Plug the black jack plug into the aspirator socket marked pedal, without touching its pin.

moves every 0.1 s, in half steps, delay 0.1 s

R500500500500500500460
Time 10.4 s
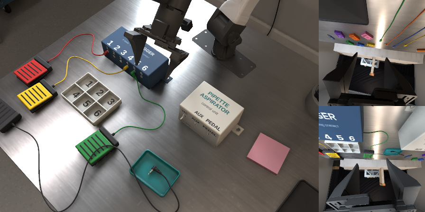C559 R493643362461575447587510451075 L597643246442571461563509423075

R500498491502496501460
R503492479503490502460
R504488452511474504477
R505486422520454509500
R505494397527434513500
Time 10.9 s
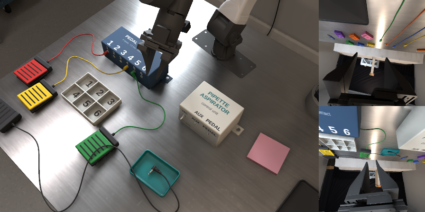C559 R494641356466577446592514462022 L597643246442571461563509423075

R507508387532418516500
R509524383534408517500
R511538384535404520500
R512552394530408520500
R510562405526416515500
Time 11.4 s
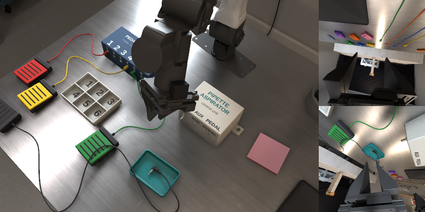C559 R495645330491588452590528535022 L597643246442571461563509423075

R507562426519434511500
R506554448512454507500
R505540471507474504500
R504526481
R502516488
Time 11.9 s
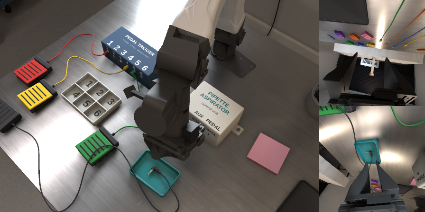C559 R497658317503593463565527571022 L597643246442571461563509423075

R501512489
R502512492
R502512497
R503510499
hold
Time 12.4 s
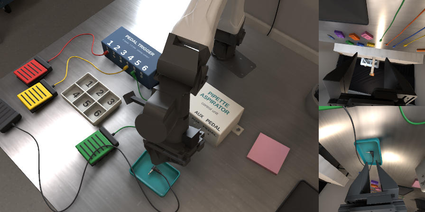C559 R497659315503592462565528571022 L597643246442571461563509423075

hold
R503514499503500499492
R503522499503502499500
R503526499504504498500
R502526497504504498500
R500524491503504499500
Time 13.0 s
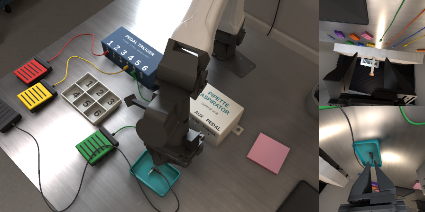C559 R497662314503593463566526571014 L597643246442571461563509423075

R500522488501504498500
R499522493501504498500
R500524496503502499500
R499520497
R501516498
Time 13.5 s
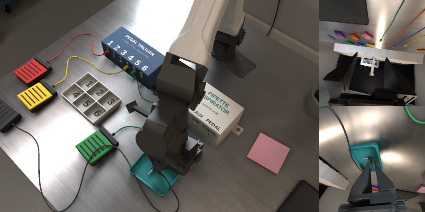C559 R497667313503593464568524570014 L597643246442571461563509423075

hold
R502508501
hold
hold
R500506500501502498500
R497504498500502496500
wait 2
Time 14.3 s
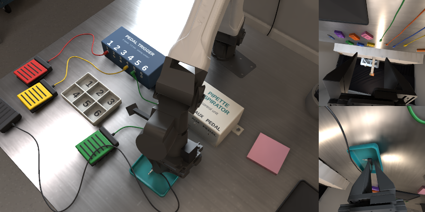C559 R497668313504593464568524569014 L597643246442571461563509423075

R499506497501502498500
hold
hold
hold
R500506500501500498486
hold
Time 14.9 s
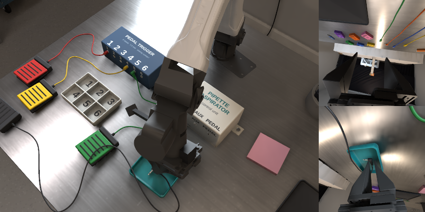C559 R497668312504593464569523569014 L597643246442571461563509423075

hold
hold
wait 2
R501490498
R503470499502504497500
R505436503503516490500
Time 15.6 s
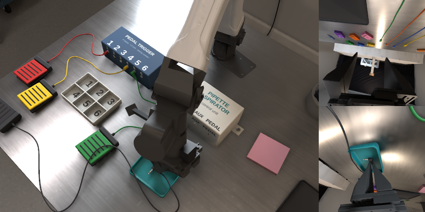C559 R497667312504594465569523569006 L597643246442571461563509423075

R512404507505532482500
R523386508510556471500
R529394514515578462500
R533416519520590456500
R534442521526594455500
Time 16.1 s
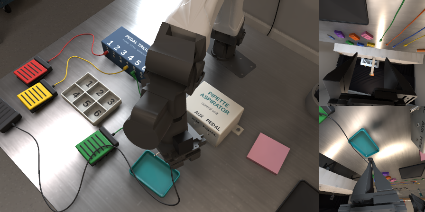C559 R501646314511595469593501536006 L597643246442571461563509423075

R533464523530596455500
R530474524532596456500
R528482523532594460500
R528490520533594461500
R528500516535594462500
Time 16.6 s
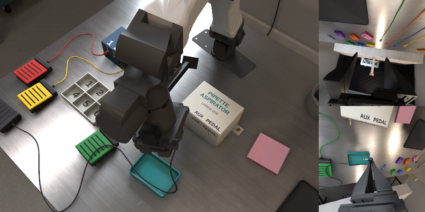C559 R509639320524595480585469457006 L597643246442571461563509423075

R526510515537594463500
R526518515539592464500
R525524517543592465500
R521528512544590467500
R517534510546590468500
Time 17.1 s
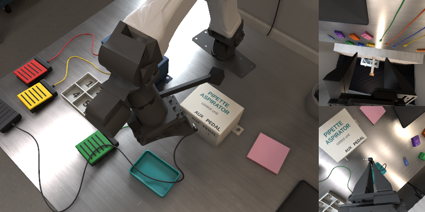C559 R515643324540591487512481403006 L597643246442571461563509423075

R513544505545590470500
R510554503545584473500
R510558503542572475500
R509556505534558480500
R504546505521536487500
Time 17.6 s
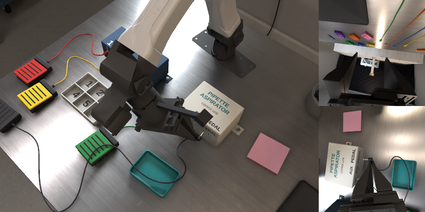C559 R517654325550586489454516412006 L597643246442571461563509423075

R502536504
R503524502
R503516502
R501510503
R502508501
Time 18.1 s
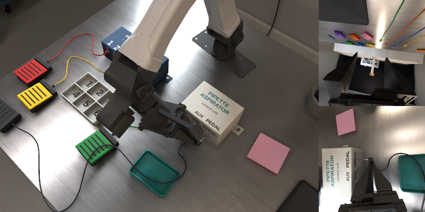C559 R518660326552585489446523419006 L597643246442571461563509423075

R502508501
hold
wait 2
R503504502502502497500
R506504506506504494500
R507502508506504494500
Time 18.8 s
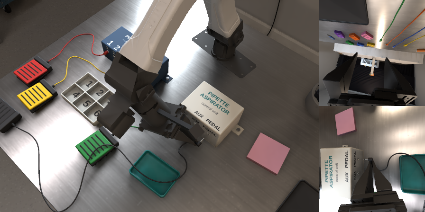C559 R518661326552585489446523419006 L597643246442571461563509423075

R507502508506504494500
R507504508506504494500
R506502506505504496500
R507502504503502495500
R504500505502500497500
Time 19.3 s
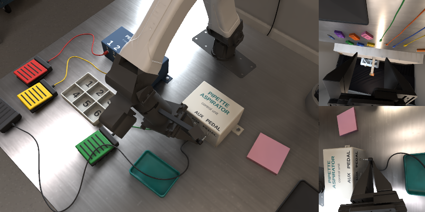C559 R520662328555583492445528421006 L597643246442571461563509423075

R504500505
hold
hold
R503498502498502499500
R503496502496502502500
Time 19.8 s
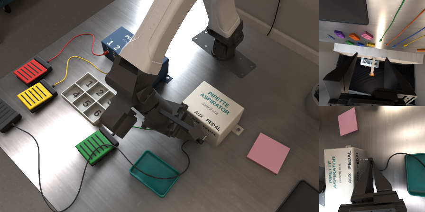C559 R520662328555583492445528421006 L597643246442571461563509423075

R505496503
R502494504496502502500
R502496505
R507498508500500500500
R513496517505498496500
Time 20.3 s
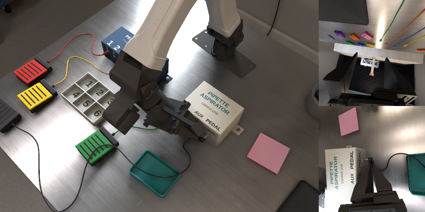C559 R521662329554584490445526421006 L597643246442571461563509423075

R519494527511496493500
R517492526
R516492525509498492500
R518492524
hold
R523492529512496491500
R537490549520492486500
R554486572528488479500
R575478598541482468500
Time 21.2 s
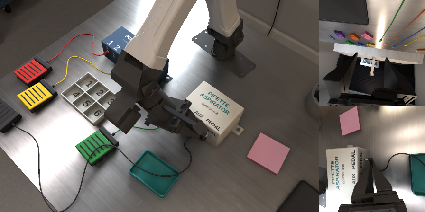C559 R522662330555583492446528421006 L597643246442571461563509423075

R596466623550478460500
R615454646561474454500
R628446663567472451500
R630442664573472452500
R632442665578470452500
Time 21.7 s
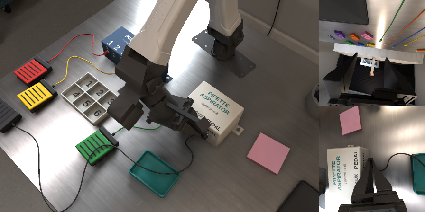C559 R523662332552585492445526421006 L597643246442571461563509423075

R633442667580470451500
R634442668582470452500
R635442671582470452500
R630446664580472451500
R602460625566478457500
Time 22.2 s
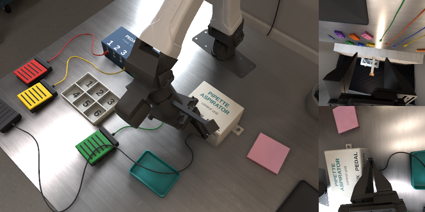C559 R523662332543590495442524422006 L597643246442571461563509423075

R563474575546488468500
R532486532526494483500
R504496493508500498500
R485498471495504509500
R471500458486508513500
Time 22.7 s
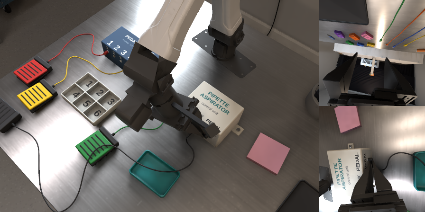C559 R523662332544590498442527423006 L597643246442571461563509423075

R469500457485508514500
R472500461486506513500
R485498478494504506500
R498496495500502500500
R501496498500502500500
R500496496500502500500
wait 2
R498496495500502500510
R496496495500502500507
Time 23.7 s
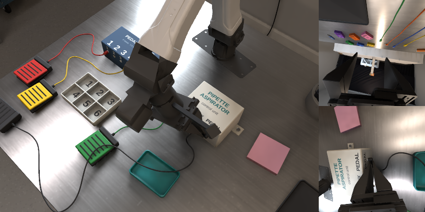C559 R523662332544590499442527423007 L597643246442571461563509423075

R499494497
R503496499
R497492498
R492484498
R488472498
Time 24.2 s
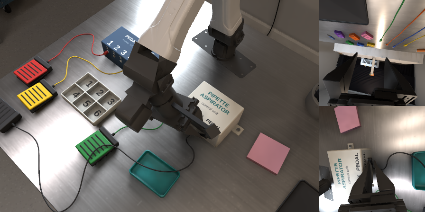C559 R522661331544590499442527423013 L597643246442571461563509423075

R479460500499500502500
R468448500490500510500
R459440500480500519500
R456438500473500524500
R461444501475500525500
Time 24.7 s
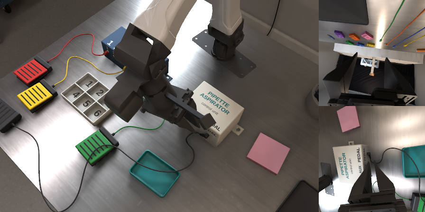C559 R516650331537592492440517422013 L597643246442571461563509423075

R469456498479500520500
R479468497486500513500
hold
R494490499
R497494498498500503500
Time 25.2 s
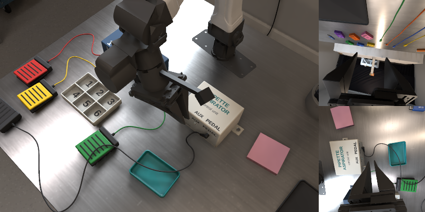C559 R511643331527594481439502421013 L597643246442571461563509423075

hold
hold
hold
hold
hold
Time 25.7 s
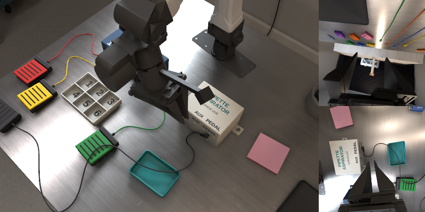C559 R511643331527594480439501421013 L597643246442571461563509423075

hold
hold
hold
hold
hold
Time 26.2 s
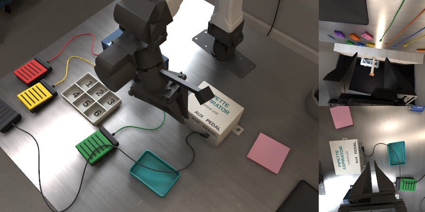C559 R511643331527594480439501421013 L597643246442571461563509423075

done
